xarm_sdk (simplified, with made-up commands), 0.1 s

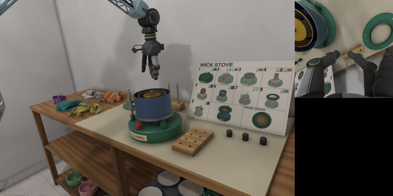R 833 172 245, 0 2 -100, 31 95 2, 22, tips 0 -24 176, 30 123 159, 0 22 178, -30 124 157. Camera 294 -674 419, 47 83 -28, 85 -52 -12
arm.set_servo_cartesian([833.0, 172.3, 245.5, 179.0, -0.4, 161.7])
arm.set_gripper_position(124)
arm.move_thumb(0.0, -23.8, 176.1)
arm.move_index(30.3, 122.8, 158.8)
arm.move_middle(0.0, 21.6, 177.7)
arm.move_ring(-30.3, 124.2, 156.9)

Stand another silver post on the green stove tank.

arm.set_servo_cartesian([886.8, 192.0, 236.5, 179.1, 0.0, 165.8])
arm.move_thumb(0.0, -23.7, 176.2)
arm.move_index(30.3, 125.0, 156.7)
arm.move_middle(0.0, 21.5, 177.7)
arm.move_ring(-30.3, 124.3, 156.8)
